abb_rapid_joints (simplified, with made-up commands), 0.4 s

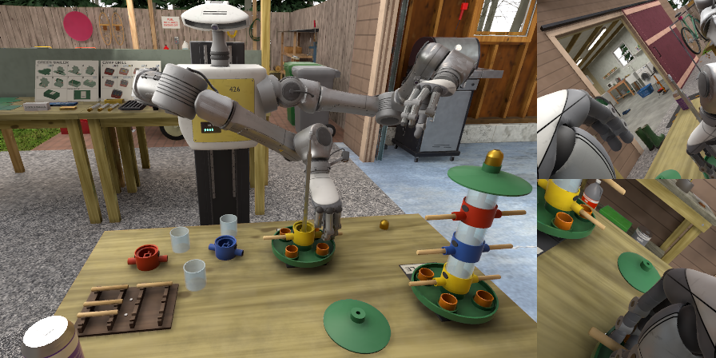R joints 103 7 -100 91 61 -74 119, 598 219 63, 0 2 -100, 100 -7 0, 4, tips 17 40 134, 26 60 136, 7 60 135, -11 47 60. L joints 15 78 22 106 123 -68 -29, 552 435 312, 29 -40 -87, -51 70 -50, 66, tips 12 -10 134, 25 -92 136, 7 -92 135, -11 -44 72. Torso joints 574. Base. Camera 1238 -66 513, -89 19 -41, 20 98 1
T_ROB_R: MoveAbsJ [102.5,7.4,-100.0,91.2,61.3,-73.8,119.3], v10, fine, tool0;
T_ROB_R: g_MoveTo 3.5;
T_ROB_R: Set_thumb [16.8,40.1,133.9];
T_ROB_R: Set_index [26.4,59.7,135.7];
T_ROB_R: Set_middle [6.6,59.9,135.3];
T_ROB_R: Set_ring [-10.9,46.5,59.9];
T_ROB_L: MoveAbsJ [14.5,78.3,21.7,106.4,122.6,-68.4,-29.2], v10, fine, tool0;
T_ROB_L: g_MoveTo 65.7;
T_ROB_L: Set_thumb [11.9,-10.0,134.0];
T_ROB_L: Set_index [25.5,-91.8,135.5];
T_ROB_L: Set_middle [7.2,-92.0,135.1];
T_ROB_L: Set_ring [-10.7,-43.7,71.5];
Set_torso [573.6];
Set_base [0.0,0.0,0.0];

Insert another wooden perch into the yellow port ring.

T_ROB_R: MoveAbsJ [102.5,7.3,-100.1,91.1,61.5,-74.0,119.2], v10, fine, tool0;
T_ROB_R: g_MoveTo 6.1;
T_ROB_R: Set_thumb [16.8,38.9,133.9];
T_ROB_R: Set_index [26.3,60.8,135.7];
T_ROB_R: Set_middle [6.8,61.0,135.3];
T_ROB_R: Set_ring [-10.9,46.5,60.5];
T_ROB_L: g_MoveTo 66.2;
T_ROB_L: Set_thumb [12.0,-10.1,134.0];
T_ROB_L: Set_index [25.4,-92.0,135.5];
T_ROB_L: Set_middle [7.2,-92.2,135.2];
T_ROB_L: Set_ring [-10.7,-43.6,70.8];
